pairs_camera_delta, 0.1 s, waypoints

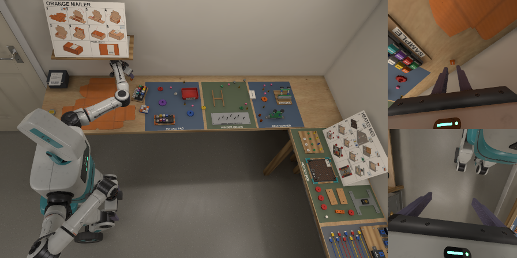R -373 364 1293, -10 50 86, -10 -86 50, 128. L -469 -395 1981, 14 16 98, -85 -49 20, 27. Base. Camera 2394, 10 -51 -86

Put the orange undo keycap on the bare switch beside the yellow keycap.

R: position x=+0 y=+1 z=+1 rotation rx=-0.1 ry=+0.0 rz=+0.0 | L: position x=-3 y=+12 z=+27 rotation rx=+0.0 ry=+0.6 rz=+0.8 | base forward=+0 left=+0 turn_left=+0.0
